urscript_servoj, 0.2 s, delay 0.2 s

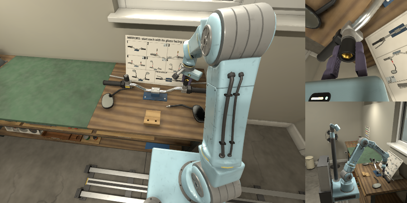R joints -21 27 -17 105 -5 57 15, 536 73 150, 0 0 -100, 51 86 0, 28. Torso joints 490. Base. Camera 12 193 648, 58 7 -81, 12 -99 0
servoj([-0.3688, 0.4721, -0.2897, 1.8391, -0.0946, 1.0007, 0.2601])
rq_move(155)
set_torso([0.490])
set_base([0.000, 0.000, 0.0000])

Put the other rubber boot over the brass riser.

servoj([-0.3657, 0.4787, -0.2876, 1.8446, -0.0855, 0.9852, 0.2607])
rq_move(157)
set_base([0.000, 0.000, 0.0002])
